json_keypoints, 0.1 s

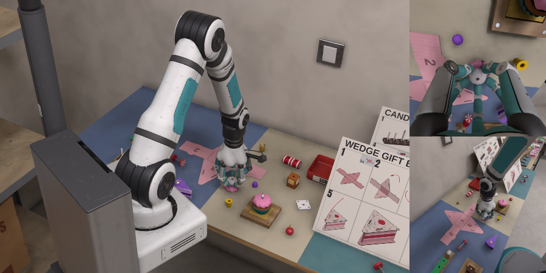R 482 160 38, 0 0 -100, -90 44 0, 31, tips 0 -25 147, 24 -7 147, 14 19 146, -13 18 147, -23 -8 147. Base. Camera -401 -798 1190, 50 62 -60, 78 -62 1
{"arm": {"points": [481.4, 159.8, 158.2, 504.6, 148.5, 38.3, 458.5, 170.9, 38.2], "thumb": [0.0, -25.1, 146.6], "index": [24.2, -7.3, 146.9], "middle": [13.7, 18.8, 146.3], "ring": [-12.8, 18.5, 147.0], "little": [-23.0, -7.6, 146.8]}, "base": [0.0, 0.0, 0.000]}

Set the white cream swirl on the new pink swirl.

{"arm": {"points": [480.9, 151.9, 191.6, 497.6, 143.8, 71.6, 464.6, 159.9, 71.5], "thumb": [0.0, -16.1, 142.5], "index": [10.0, -3.0, 140.2], "middle": [6.9, 9.3, 140.7], "ring": [-4.4, 6.4, 139.9], "little": [-9.4, -3.0, 140.2]}}
